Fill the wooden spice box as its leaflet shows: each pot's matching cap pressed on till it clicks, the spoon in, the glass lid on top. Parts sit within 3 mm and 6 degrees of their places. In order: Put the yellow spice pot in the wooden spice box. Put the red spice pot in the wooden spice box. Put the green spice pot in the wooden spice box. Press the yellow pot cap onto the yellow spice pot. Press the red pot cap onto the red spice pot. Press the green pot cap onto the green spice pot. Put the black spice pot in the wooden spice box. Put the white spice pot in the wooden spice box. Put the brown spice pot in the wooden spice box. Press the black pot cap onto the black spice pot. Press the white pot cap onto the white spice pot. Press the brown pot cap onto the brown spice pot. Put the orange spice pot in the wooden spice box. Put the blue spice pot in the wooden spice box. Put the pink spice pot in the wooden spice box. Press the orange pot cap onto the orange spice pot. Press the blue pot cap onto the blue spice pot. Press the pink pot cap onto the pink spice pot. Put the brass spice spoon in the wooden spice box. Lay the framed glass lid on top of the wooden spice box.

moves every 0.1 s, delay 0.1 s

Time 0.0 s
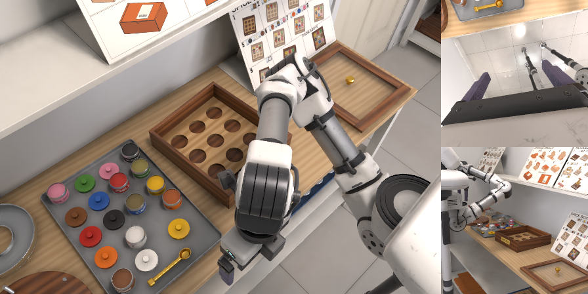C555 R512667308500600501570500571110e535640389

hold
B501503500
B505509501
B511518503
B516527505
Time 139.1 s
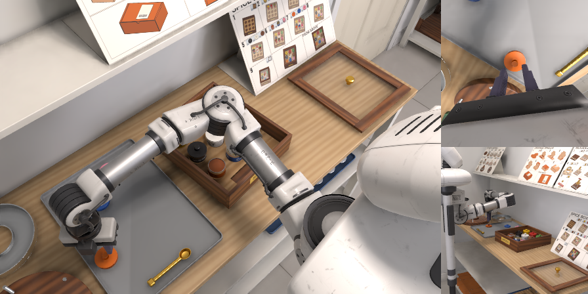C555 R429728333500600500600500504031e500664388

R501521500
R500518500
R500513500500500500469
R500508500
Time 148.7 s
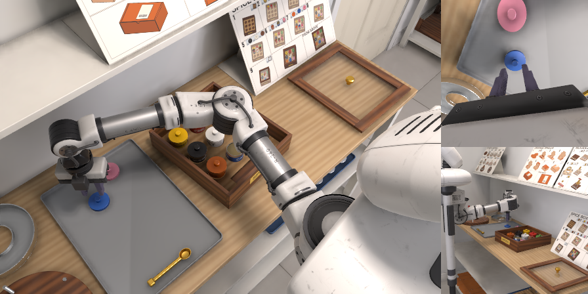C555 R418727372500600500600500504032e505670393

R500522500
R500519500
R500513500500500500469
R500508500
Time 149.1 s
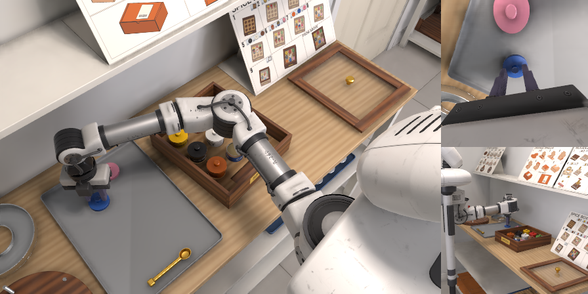C555 R418735372500600500600500504032e505674394

R500504500
hold
hold
hold
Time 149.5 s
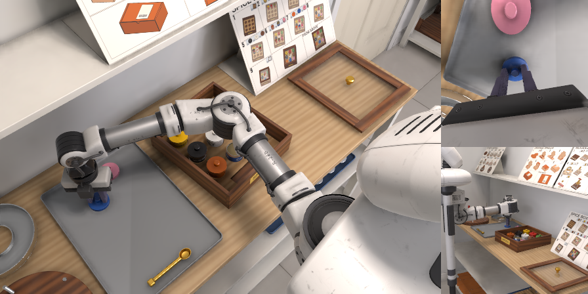C555 R418736372500600500600500504015e505674394

hold
hold
hold
R505490502
R512480504
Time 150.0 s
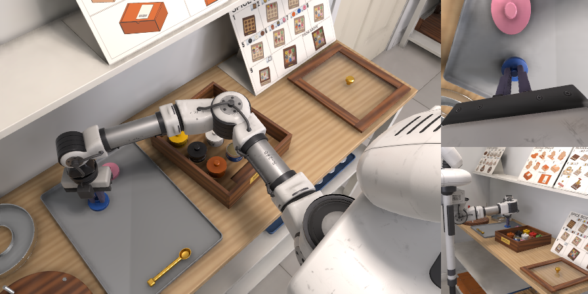C555 R418735372500600500600500504015e506673394

R525474510
R537474515
R545475518
R547479518
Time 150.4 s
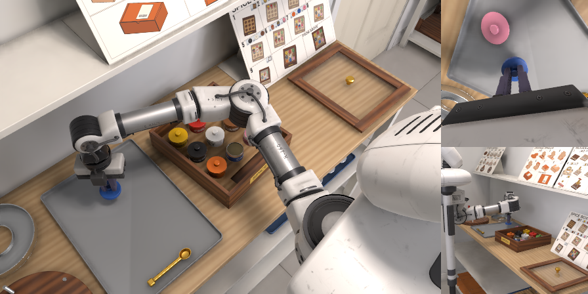C555 R432724377499600500600501504015e520667400

R548483519
R549485519
R550487519
R550488519
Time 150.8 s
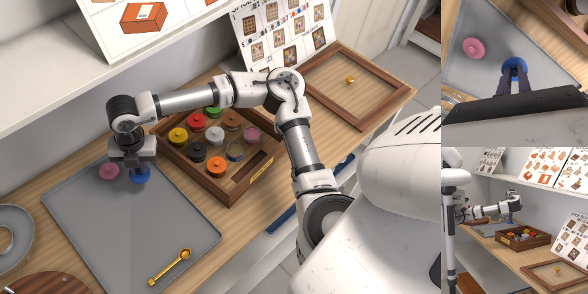C555 R452718385499600500600501504015e540664405

R550490520
R550491520
R550492520
R551494520
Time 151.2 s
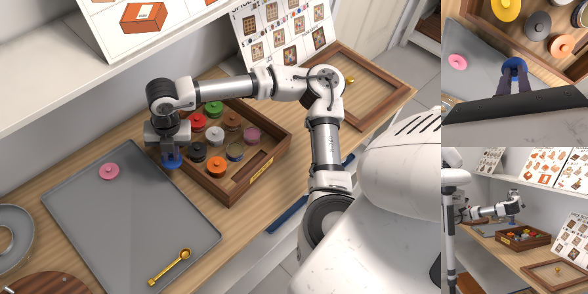C555 R473714393499600500600501504015e562663405

R551496520
R550498520
R550500520
R549502519
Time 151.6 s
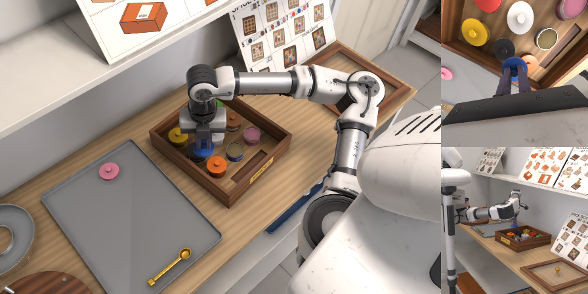C555 R494713401500600500600500504015e584665400

R542504517
R533506513
R523506509
R515505506
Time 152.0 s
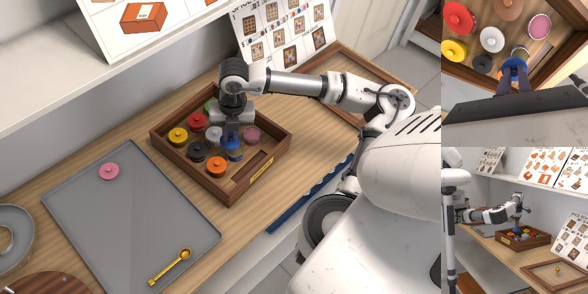C555 R509715407500600500600500504015e597669394

R507503503
hold
R500500500
hold
hold
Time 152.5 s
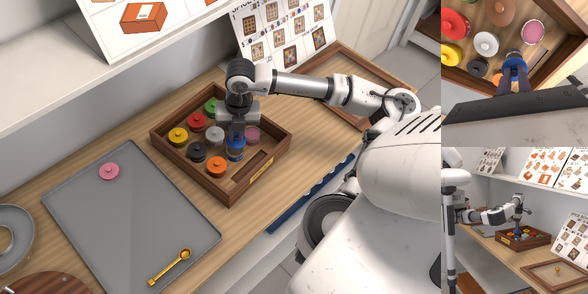C555 R511716408500600500600500504015e599669393

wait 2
R500511501
R500521501
R500524501
R500519501
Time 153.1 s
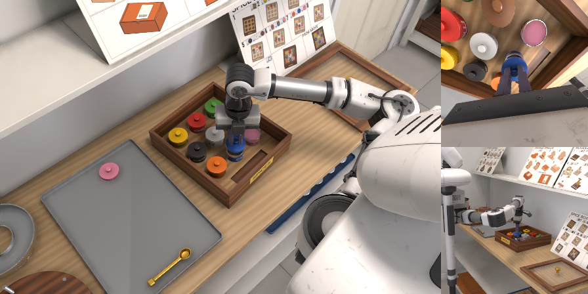C555 R511722408500600499600500504015e599673394

R501514500
R500510500
R500509500
R500509500
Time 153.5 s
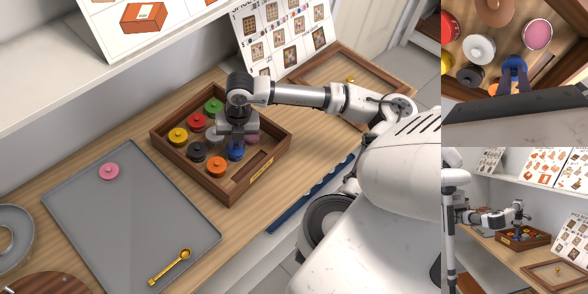C555 R511727408500600500600500504015e599675394

R500509500
R500510500500500500500
hold
hold
R500505500
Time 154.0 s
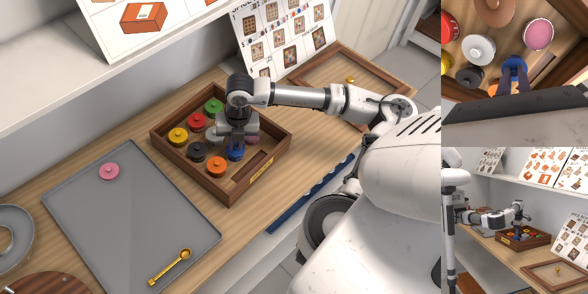C555 R511727408500600500600500504015e599675394

R500500500
R500496500
R500493500
R500493500
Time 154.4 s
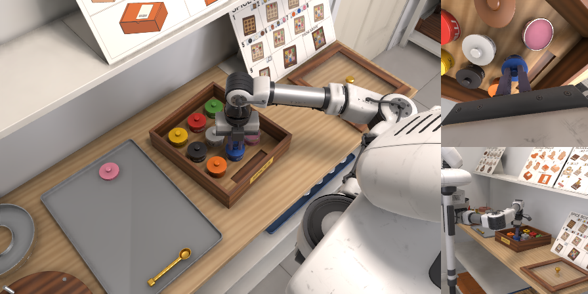C555 R511726408500600500600500504015e599674394

R500497500
hold
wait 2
R500503500
R500507500500500500513
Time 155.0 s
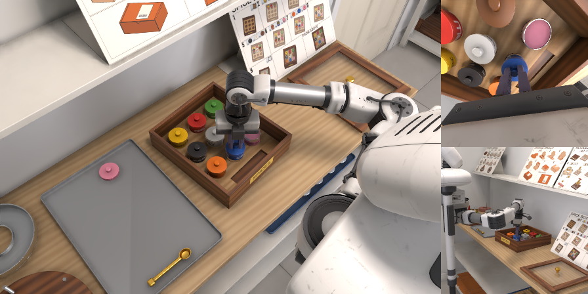C555 R511725408500600500600500504015e599674394

hold
hold
hold
hold
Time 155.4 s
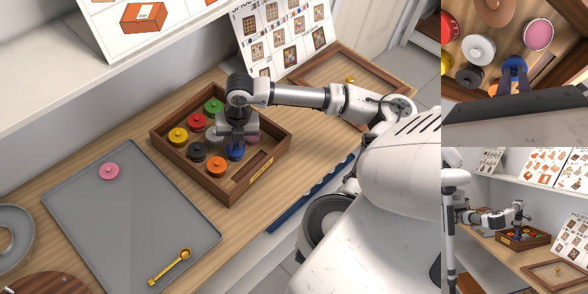C555 R511727408500600500600500504024e599675394

hold
hold
hold
R499489500
R495478499500500500504
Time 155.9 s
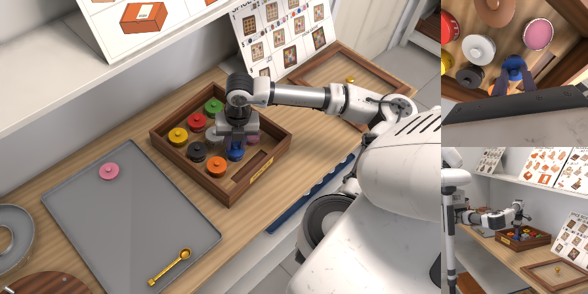C555 R511725408500600500600500504028e599674394

R478474496
R460478494
R448486493
R445494492
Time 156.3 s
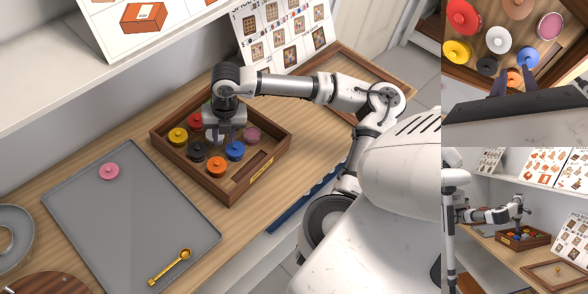C555 R497716406500600500600500504032e586668400

R445499491
R445501492
R445503492
R444505492
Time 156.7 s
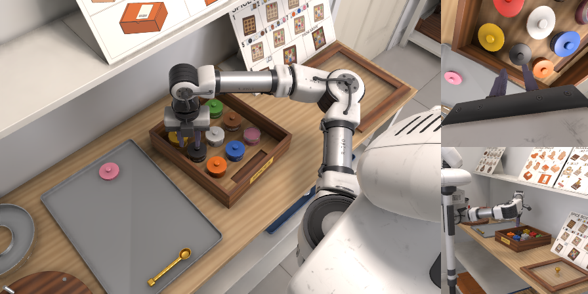C555 R474716403501600500600499504032e563666405

R444507492
R445507492
R445508492
R445509492
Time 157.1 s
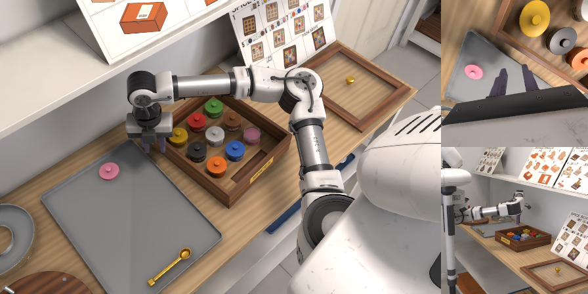C555 R450719399500600500600500504032e540667405

R445510492
R447510492
R455510493500500501500
R464508495
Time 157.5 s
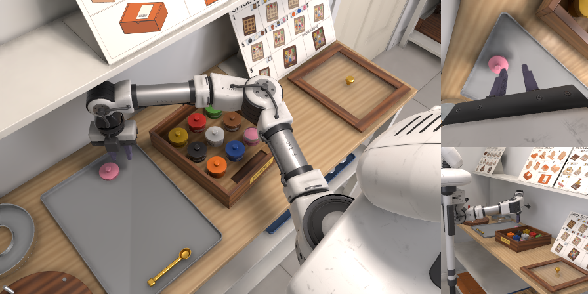C555 R429723396501600500600499504032e518669400

R475506498
R483505498
R492503499
R497501500500500500500
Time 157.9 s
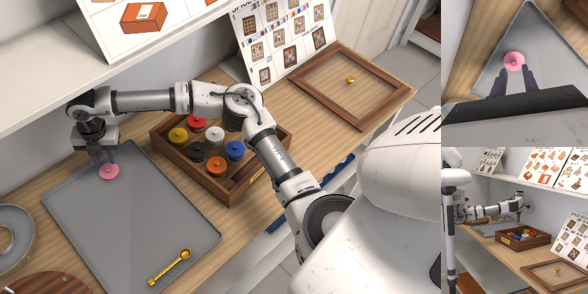C555 R421725395500600500600500504032e511671397

hold
hold
hold
R501506501
R501513501
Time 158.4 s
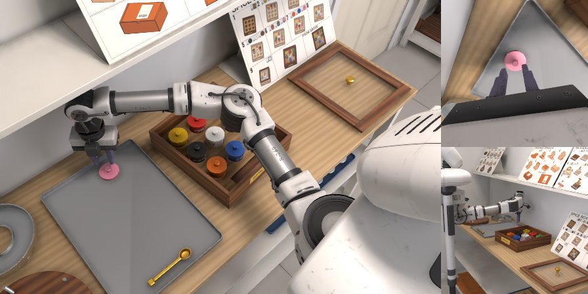C555 R421726395500600500600500504032e511671397

R501520501
R500522500
R500519500
R500513500500500500468
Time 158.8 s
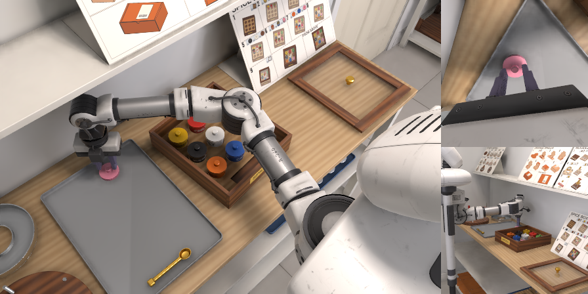C555 R421734395500600500600500504032e511675397

R500507500
R500504500
hold
hold
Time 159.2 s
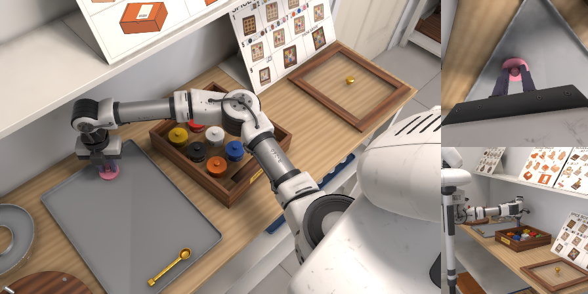C555 R421736395500600500600500504015e511676397

hold
hold
R502489500
R506477501
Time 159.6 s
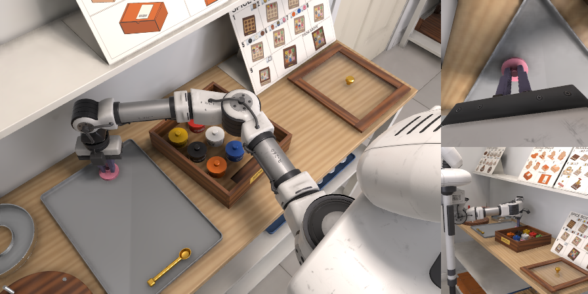C555 R421735395500600500600500504014e511675398

R517467504
R528463508e528486510
R538467511e536486512
R544474512
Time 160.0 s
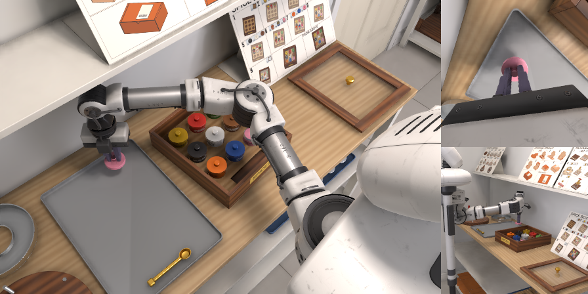C555 R432721398500600500600500504015e522669401

R549482512
R551487513
R552491513
R552493514
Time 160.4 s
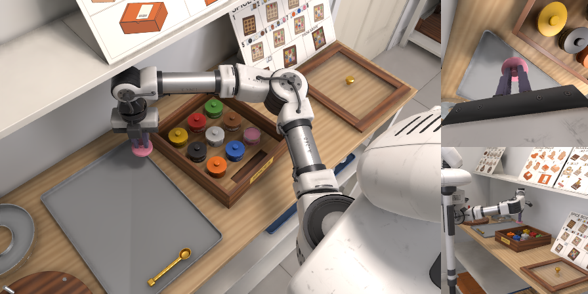C555 R453715403500600500600500504015e542666405

R552495514
R552498514
R552499513
R552500513
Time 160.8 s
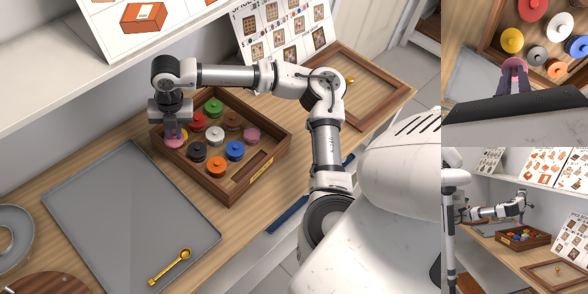C555 R474713409500600500600500504015e564666405

R551501514500500500500
R551502514
R552502514
R552502514
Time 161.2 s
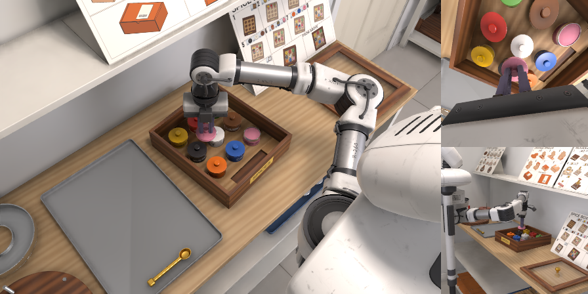C555 R496714415499600500600501504015e584668400

R552503514
R550503513
R544503511
R535502509
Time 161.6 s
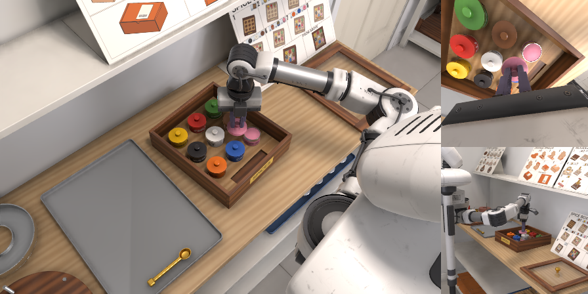C555 R516715420500600500600500504015e601671392

R524501506
R515500504
R508500502
hold
